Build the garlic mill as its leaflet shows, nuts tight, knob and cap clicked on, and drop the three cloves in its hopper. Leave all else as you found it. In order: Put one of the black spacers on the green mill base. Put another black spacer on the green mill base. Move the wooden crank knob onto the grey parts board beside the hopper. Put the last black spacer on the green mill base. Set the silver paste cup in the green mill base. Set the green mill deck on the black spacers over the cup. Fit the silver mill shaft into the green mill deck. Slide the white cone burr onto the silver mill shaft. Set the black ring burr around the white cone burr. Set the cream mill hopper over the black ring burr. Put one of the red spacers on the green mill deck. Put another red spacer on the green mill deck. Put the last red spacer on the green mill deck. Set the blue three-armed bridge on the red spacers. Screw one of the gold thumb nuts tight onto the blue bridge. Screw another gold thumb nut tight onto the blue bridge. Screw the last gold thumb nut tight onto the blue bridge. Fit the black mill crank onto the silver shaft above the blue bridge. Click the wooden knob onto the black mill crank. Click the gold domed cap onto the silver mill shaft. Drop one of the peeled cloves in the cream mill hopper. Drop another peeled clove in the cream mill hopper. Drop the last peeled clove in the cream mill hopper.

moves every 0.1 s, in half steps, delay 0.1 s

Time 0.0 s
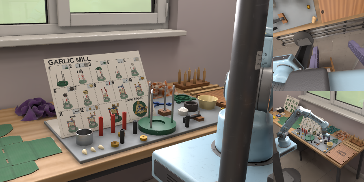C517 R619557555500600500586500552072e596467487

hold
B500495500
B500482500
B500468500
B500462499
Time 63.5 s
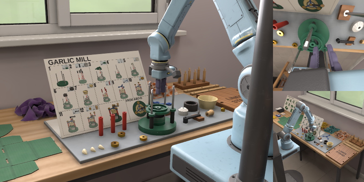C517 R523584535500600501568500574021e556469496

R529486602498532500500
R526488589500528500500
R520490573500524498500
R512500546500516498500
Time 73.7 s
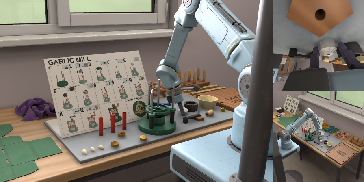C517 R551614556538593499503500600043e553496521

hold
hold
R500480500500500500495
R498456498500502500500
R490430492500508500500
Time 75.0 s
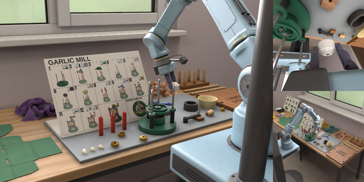C517 R534580542534593482547500588041e553476504

R440434452498548500500
R446444459498540500500
R456454467500532500500
R473476479500522498500
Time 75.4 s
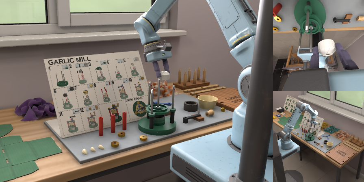C517 R521566531525593472574500567041e551470496

R488494490498510500500
R496504499498504500500
hold
R500500500
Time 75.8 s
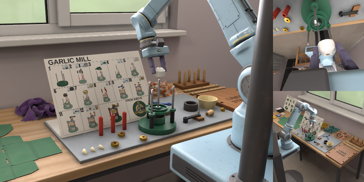C517 R517563528522592469581500559041e550470494

hold
hold
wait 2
R498500480
R496502464
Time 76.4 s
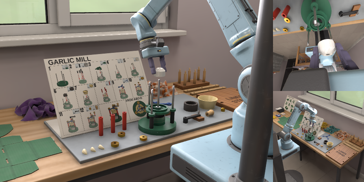C517 R517563528522592469581500558041e550470494

R497508466502498500500
R499514478
R500514490
R499512496
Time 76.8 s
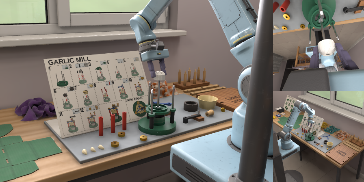C517 R517565522523592469581500559041e550468492

hold
R500502500
hold
hold
R500520502
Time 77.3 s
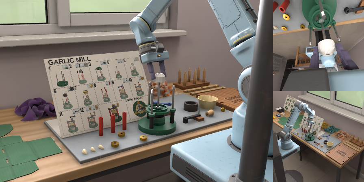C517 R517567521523592470581500559041e549468492

R500542500
R500564500
R500572500
R500572500
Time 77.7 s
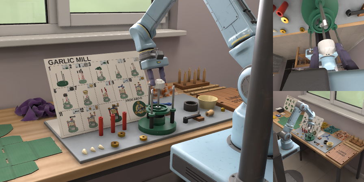C517 R517575521523592469581500559041e547472495

R500564500
R500546498
R500530500
R500512500
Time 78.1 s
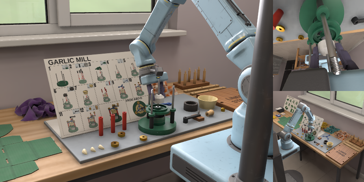C517 R517589521523592469581500559041e543479501

R500502500
hold
hold
R500500500500500500510
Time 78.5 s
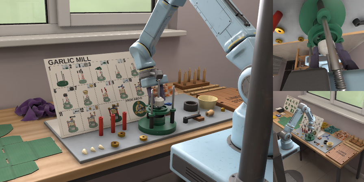C517 R517590521523593470581500559041e542480502

R500500500500500500509
hold
hold
hold
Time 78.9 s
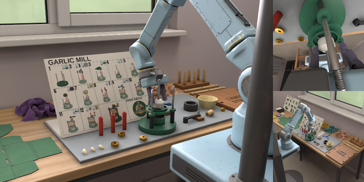C517 R517590521523593470581500559050e542480502

hold
R497482507
R493460516500500500522
R499442531500496500500
R510438545500492500500
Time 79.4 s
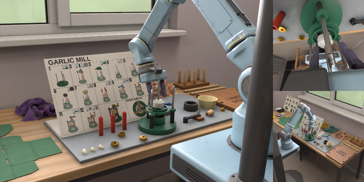C517 R516585524523593470580500559055e543478501

R534452562500486500500
R557470571500482500500
R572490574498480500500
R575500571500480500500
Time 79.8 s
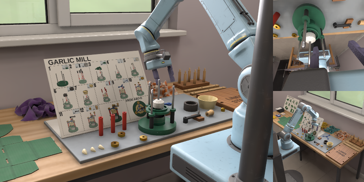C517 R525576537526593472573500568072e549476502

R576502573500478500500
R575502571500478500500
R578504573500478500500
R575506569502480500500
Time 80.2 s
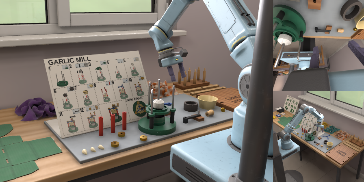C517 R541576553530592476561500579072e556478508

R570520566502482500500
R562540560500482500500
R547568545500486500500e522548544
R528586525
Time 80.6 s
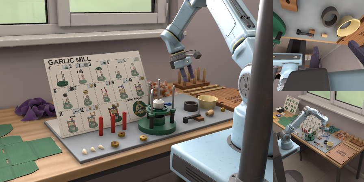C517 R556582567533592481550500587072e562484515

R510594510502498500500
R500590502
R498566498
R500544498500500500500
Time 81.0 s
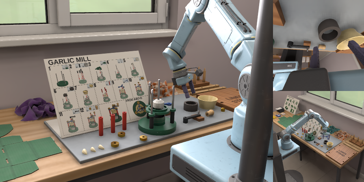C517 R558602569534592482548500588072e562496524

R500520500
hold
hold
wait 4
R500512500
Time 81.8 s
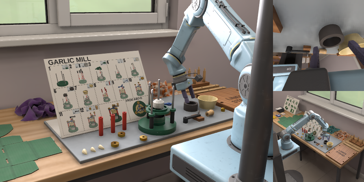C517 R558605569534592482548500588072e561499526

R502526500
R502528502
R500522500
R500514502
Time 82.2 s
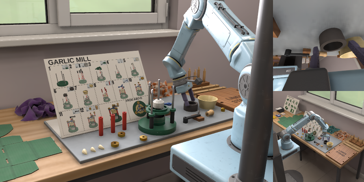C517 R558610569534592482548500588072e561502527

R503506503
R503500503
hold
hold
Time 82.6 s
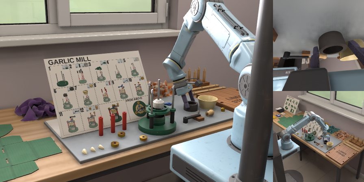C517 R559611570534592482548500588072e561504528

R500500500500500500488
hold
hold
hold
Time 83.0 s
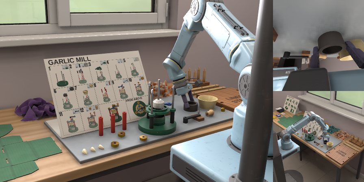C517 R559611570534592482548500588064e561504528

R500500500500500500494
hold
hold
R500478498
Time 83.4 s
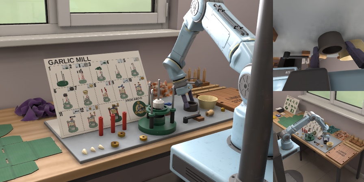C517 R559611570534592482548500588063e561504528

R497452497
R487426487500504500500
R476410475500508500500
R462412457500512500500
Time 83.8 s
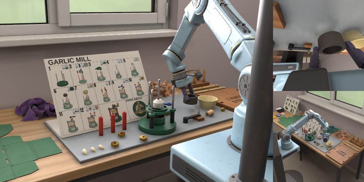C517 R557600568533592481550500587063e561497524

R449420444500516500500
R441432435498518500500
R437434430498520500500
R438438432500520500500
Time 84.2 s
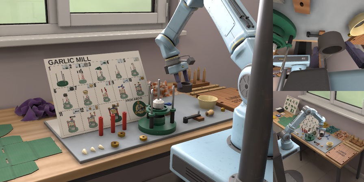C517 R546583555530593478560500580063e559483513

R435436430500520498500
R437436430500520498500
R440438431498518500500
R438438432498518500500
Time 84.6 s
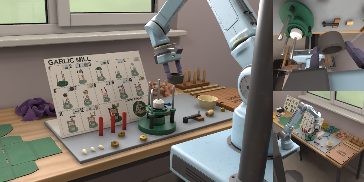C517 R532569540527593473571499570063e555473502

R438440432500520500500
R440452433500520500500
R446474440498518500500
R458516458498512500500
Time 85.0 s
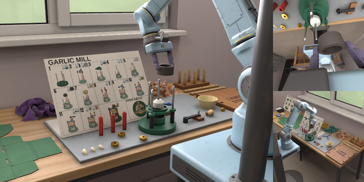C517 R519558525522593470581500559063e553466491

R474556473500508500500
R487584487e477530534
R495590495
R500574500
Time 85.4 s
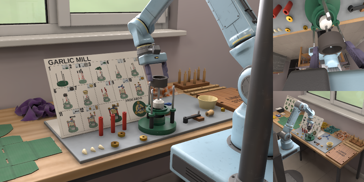C517 R514571520521592468584500555063e548469492

R502548500
R502522500
hold
hold
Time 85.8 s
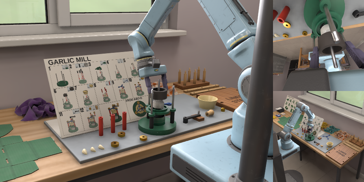C517 R514580520521593468584500555063e545474498

hold
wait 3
R498512502
R498524502
R500530500
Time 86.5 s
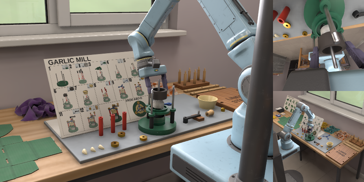C517 R514581520521593468584500555063e545475498

R502528498
R500524500
R500524500
R500520500
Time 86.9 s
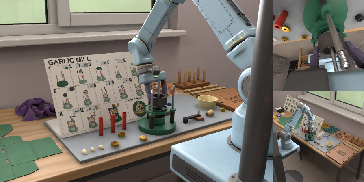C517 R514587520521593468584500555063e543478501

R500512500
R500506500
hold
hold
